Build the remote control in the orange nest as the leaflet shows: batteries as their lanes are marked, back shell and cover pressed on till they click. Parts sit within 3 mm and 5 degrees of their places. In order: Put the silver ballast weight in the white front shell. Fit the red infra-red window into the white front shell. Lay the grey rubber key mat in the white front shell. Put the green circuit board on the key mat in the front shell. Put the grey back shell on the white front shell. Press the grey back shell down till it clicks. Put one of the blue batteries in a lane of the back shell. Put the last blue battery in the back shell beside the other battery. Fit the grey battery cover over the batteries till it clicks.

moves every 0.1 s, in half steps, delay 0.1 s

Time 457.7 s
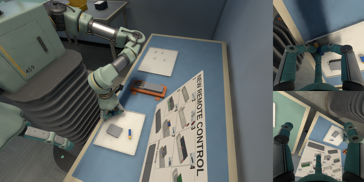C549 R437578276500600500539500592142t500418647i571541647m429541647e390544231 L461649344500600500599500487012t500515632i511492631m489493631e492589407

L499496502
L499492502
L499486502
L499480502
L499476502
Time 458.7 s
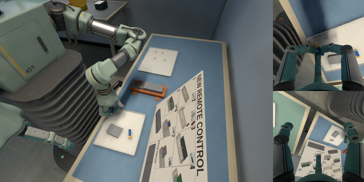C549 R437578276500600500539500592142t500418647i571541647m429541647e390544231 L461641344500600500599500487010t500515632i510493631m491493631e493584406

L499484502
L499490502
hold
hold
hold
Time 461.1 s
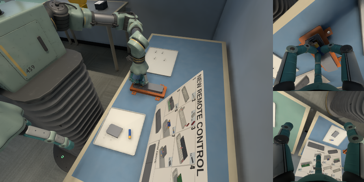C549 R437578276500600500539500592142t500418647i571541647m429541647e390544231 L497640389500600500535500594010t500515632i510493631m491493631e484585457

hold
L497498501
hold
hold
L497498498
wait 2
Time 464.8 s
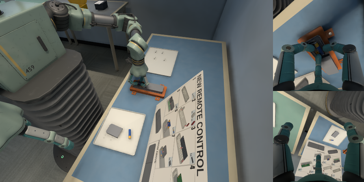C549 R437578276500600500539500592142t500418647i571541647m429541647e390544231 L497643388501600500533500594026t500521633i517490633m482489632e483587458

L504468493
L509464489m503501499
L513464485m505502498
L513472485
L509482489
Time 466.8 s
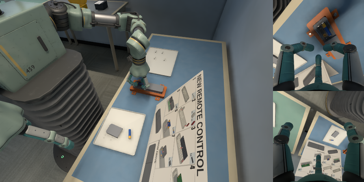C549 R437577276500600500539500592142t500418647i571541647m429541647e390544231 L496632370500600500553500585029t500522633i519489633m481489633e493581437

L460498356500572500500
L462504357500574500500
L461510358500574500500
L462516359498572499500e487498357
L463524366498566499500e475506364
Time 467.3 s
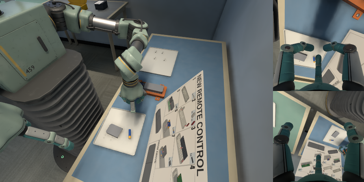C549 R437578276500600500539500592142t500418647i571541647m429541647e390544231 L487633337500600501591500541029t500522633i519489633m481489633e495578403

L465528379497558501500
L474524407497544501500
L483518437498530499500
L492510470
L495502488
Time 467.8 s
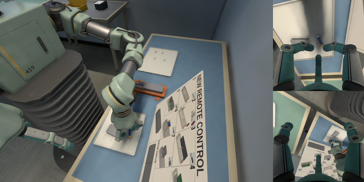C549 R437578276500600500539500592142t500418647i571541647m429541647e390544231 L481639314500600500600500504029t500522633i519489633m481489633e489579383

hold
hold
hold
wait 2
L500498504
L501496507
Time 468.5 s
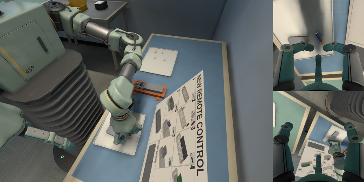C549 R437578276500600500539500592142t500418647i571541647m429541647e390544231 L481639313500600500600500504029t500522633i519489633m481489633e489579383

hold
hold
L499498502
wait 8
L502508508500502500500
L507520513
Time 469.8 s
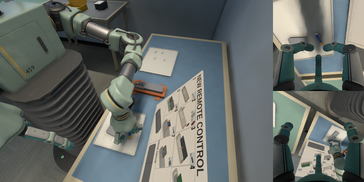C549 R437578276500600500539500592142t500418647i571541647m429541647e390544231 L481639313500600500600500504029t500522633i519489633m481489633e489579383

L507530516
L507530516
L505528512
L502524508
L500520504
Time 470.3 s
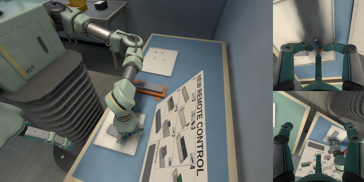C549 R437578276500600500539500592142t500418647i571541647m429541647e390544231 L483646316500600500600500503029t500522633i519489633m481489633e488584386

L499514502
L499510502
L497506501
hold
hold
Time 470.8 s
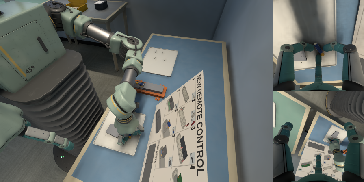C549 R437578276500600500539500592142t500418647i571541647m429541647e390544231 L483649316500600500600500503029t500522633i519489633m481489633e488585386

hold
Lt500494500i495502500m505503500
hold
Lt500495500i495502500m505503500
Lt500496500i495503500m505503500
Lt500496500
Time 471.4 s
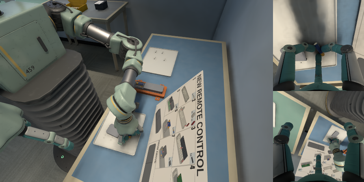C549 R437578276500600500539500592142t500418647i571541647m429541647e390544231 L483649316500600500600500503017t500516633i514491633m486492633e488585386

Lt500500499i498501498m502501498
Lt500499497i497502496m504502496
hold
Lt500497498i496503498m504503498
hold
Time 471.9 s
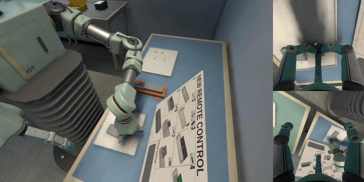C549 R437578276500600500539500592142t500418647i571541647m429541647e390544231 L483649316500600500600500503011t500516631i511493631m490493631e488585386

L498496503
L498492503
L501486503i499502499
L499480502
L499474502
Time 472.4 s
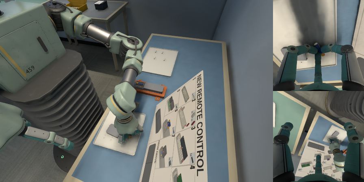C549 R437578276500600500539500592142t500418647i571541647m429541647e390544231 L483648316500600500600500503009t500516632i509493631m491493631e488584386

L498470503
L501466503
L499464502
L499468502
L498474503
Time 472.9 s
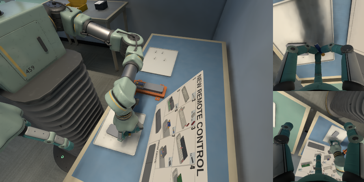C549 R437578276500600500539500592142t500418647i571541647m429541647e390544231 L483642316500600500600500503009t500516632i509493631m491493631e490580386

L498482503
hold
hold
hold
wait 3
L502488517500494500500
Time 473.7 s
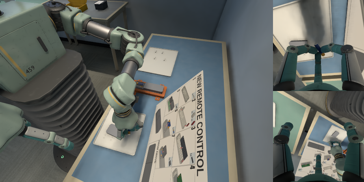C549 R437578276500600500539500592142t500418647i571541647m429541647e390544231 L483639316500600500600500503009t500516632i509493631m491493631e490578386

L504478537500486500500
L511468570500470500500
L515464600500454500500
L521466626499440502500e522510620
L523474639499432502500
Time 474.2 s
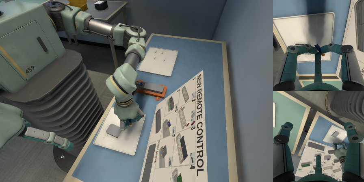C549 R437578276500600500539500592142t500418647i571541647m429541647e390544231 L485634329500600500597500524009t500516632i509493631m491493631e495577402

L523486646500428500500
L521496645502426501500
L521508645502426501500
L523518642502426501500
L521530634500434500500
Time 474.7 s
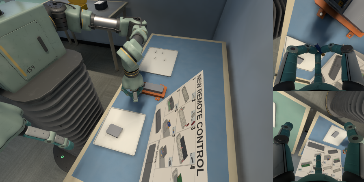C549 R437578276500600500539500592142t500418647i571541647m429541647e390544231 L491632362500600499568501574009t500516632i509493631m491493631e493582435

L517536620500442500500
L512534592500458500500
L510526563503472499500
L505514532503486499500
hold
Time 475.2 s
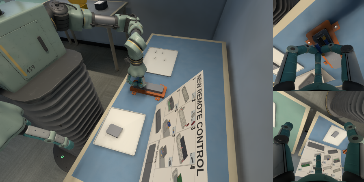C549 R437577276500600500539500592142t500418647i571541647m429541647e390544231 L495640385500600500536500593009t500516632i509493631m491493631e485586454

hold
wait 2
L497498501
hold
L497498498
hold
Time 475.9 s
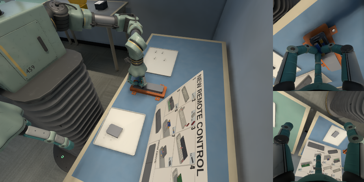C549 R437578276500600500539500592142t500418647i571541647m429541647e390544231 L495640385500600500535500594009t500516632i509493631m491493631e485586454

hold
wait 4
L497500501
L497502501
L497504501
L499506502
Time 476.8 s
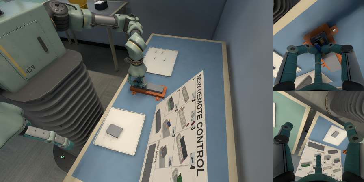C549 R437578276500600500539500592142t500418647i571541647m429541647e390544231 L495641385500600500535500594009t500516632i509493631m491493631e485587454

L499506502
L499506502
L497506501
L497506501
L497506501
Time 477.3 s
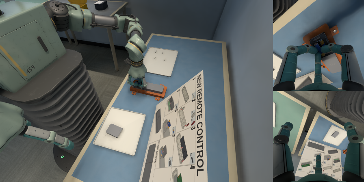C549 R437578276500600500539500592142t500418647i571541647m429541647e390544231 L495643385500600500535500594009t500516632i509493631m491493631e484588454

L499504502
L499504502
hold
hold
L497504501497500501500
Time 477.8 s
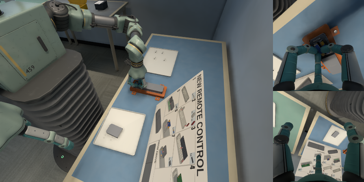C549 R437577276500600500539500592142t500418647i571541647m429541647e390544231 L495643385500600500535499594009t500515631i509493631m492493631e484588454

Lt500499500i502501500m499501499
Lt500503501i506499501m494499500
Lt500505502i508497502m492498501
Lt500505503i508497502m492498502
Lt500506503
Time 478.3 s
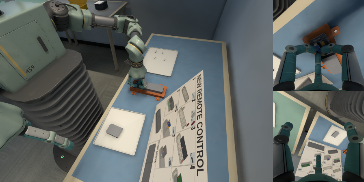C549 R437578276500600500539500592142t500418647i571541647m429541647e390544231 L495644385500600499535500594017t500516630i514491632m486492632e484589455

L499500502t500505504i504499501
L499498502t500505504m498499501
L499494502t500506505m498498501
L499486502i499500500m500499500
L502478501
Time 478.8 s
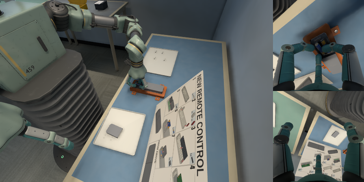C549 R437578276500600500539500592142t500418647i571541647m429541647e390544231 L494643385500600500535500594025t500520633i519490633m482490633e484588454

L505468496500500500500
L509462489t500498499
L512464484t500497498m500501500
L512472484t500497498
L509484489
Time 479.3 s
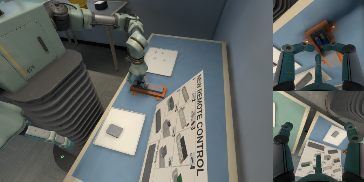C549 R437577276500600500539500592142t500418647i571541647m429541647e390544231 L497636383500600500535500594025t500521634i517490632m482490633e487584452

L503492495
hold
hold
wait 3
L493500512500500496500
L484504523498500492500
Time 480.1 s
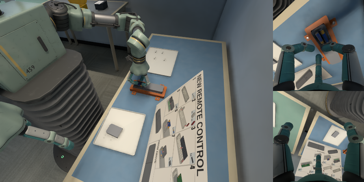C549 R437578276500600500539500592142t500418647i571541647m429541647e390544231 L497635381500600500535500594024t500520633i517490632m482490633e487584451

L477508533495500488500
L473510535493500487500
L477514533494500485500
L484518525494500485500
L491518516
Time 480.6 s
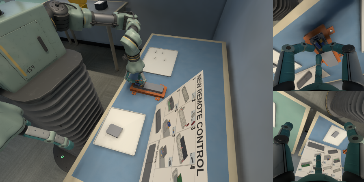C549 R437577276500600500539500592142t500418647i571541647m429541647e390544231 L493638388510599496535500594024t500520633i517490632m482490633e481586461

L496516507
L499512502
L502508501
L503504499
L503500499
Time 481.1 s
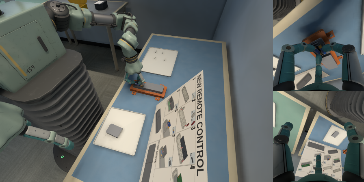C549 R437578276500600500539500592142t500418647i571541647m429541647e390544231 L493641390513599495535500594024t500520633i517490632m482490633e480588462

L503498499
L503498499
L503500499
L503500499
hold
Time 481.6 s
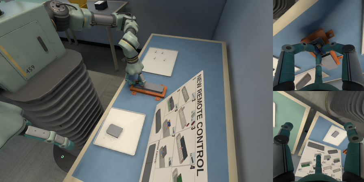C549 R437578276500600500539500592142t500418647i571541647m429541647e390544231 L494642389513599495535500594024t500520633i517490632m482490633e480588462

hold
L497494501
L496490500
L498484499501500503500
L502478497503500506500
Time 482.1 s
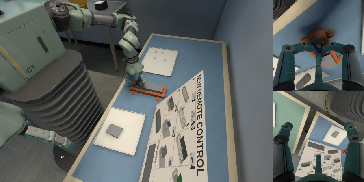C549 R437578276500600500539500592142t500418647i571541647m429541647e390544231 L494641389512599495535500594024t500520633i517490632m482490633e481587462

L507474488506500510500
L509472480506500515500
L510476474506500515500
L508482477504500514500
L503490486504500509500
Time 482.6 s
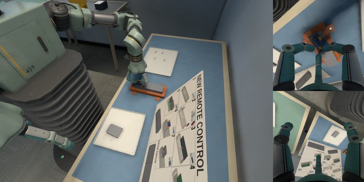C549 R437578276500600500539500592142t500418647i571541647m429541647e390544231 L496636385502600499535500594024t500520633i517490632m482490633e485584455

hold
hold
hold
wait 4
Lt500502502i502499502m498499502
Lt500515510i513492511m487492511
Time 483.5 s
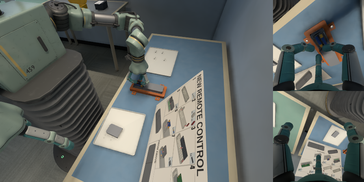C549 R437578276500600500539500592142t500418647i571541647m429541647e390544231 L496635384500600500535500594025t500520633i518490633m482490633e486584453

Lt500537516i533481517m468481516
Lt500552511i546474511m455473511
Lt500540503i540477502m460477502
Lt500526497
hold
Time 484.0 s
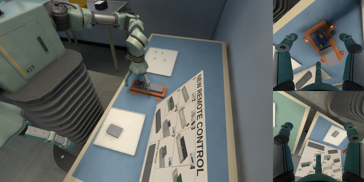C549 R437578276500600500539500592142t500418647i571541647m429541647e390544231 L496635384500600500535500594140t500577648i568461647m432461648e486584453

hold
hold
L491492488500512500500t500488500i493504500m507504500
L485488473500528500500t500486500i489506500m511506500
L474482453500552500500t500489500i490506500m510506500
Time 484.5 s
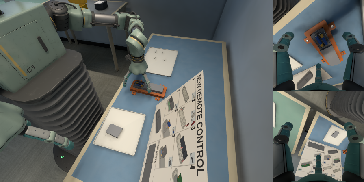C549 R437577276500600500539500592142t500418647i571541647m429541647e390544231 L495635382500600500541500591130t500572647i564463647m436463647e487583451

L467480440500570500500t500493500i491505500m509505500
L461480434500582500500t500495500i490505500m510505500
L460484432500584500500t500495500i490505500m510505500
L461488434500586500500t500495500i491506500m509506500
L461490434499586502500t500493500i490506500m510506500
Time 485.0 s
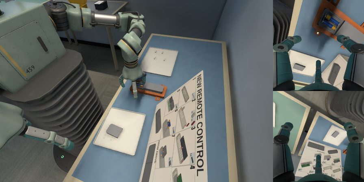C549 R437578276500600500539500592142t500418647i571541647m429541647e390544231 L487631367500600500587500550102t500562647i549471647m451471647e493579437

L464494438499586502500t500492500i490506500m510506500
L464496438499586502500t500492500i490506500m510506500
L464498438498586499500t500492500i496502500m504502500
L464500438498586499500t500492500i496502500m504502500
L464502438498586499500t500492500i497502500m503502500
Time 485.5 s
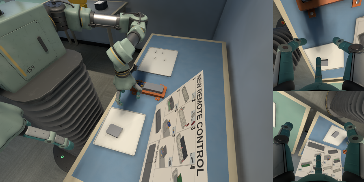C549 R437578276500600500539500592142t500418647i571541647m429541647e390544231 L479631353500600500599500483077t500549647i539478647m461478647e496574420

L465504436500586500500t500499499i496502499m504502499
L465504436500586500500t500494499i488507498m512507498
L462506437500586500500t500498500i498501500m502501500
L462508437499586502500t500491499i492504498m507504498
L463512435499586502500t500498501i505497501m495497501
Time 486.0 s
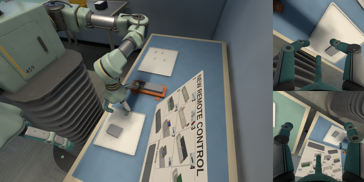C549 R437578276500600500539500592142t500418647i571541647m429541647e390544231 L471633337500600501565501424060t500542646i531482646m469482646e496569402

L464516434497586501500
L463518435498582499500t500502500
L468516447498566499500
L474512460500548500500
L486508480500526500500
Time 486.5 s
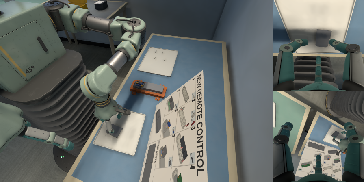C549 R437578276500600500539500592142t500418647i571541647m429541647e390544231 L463637324500600501512501401066t500542646i535479647m465480647e492567387

hold
L499498502
hold
hold
hold
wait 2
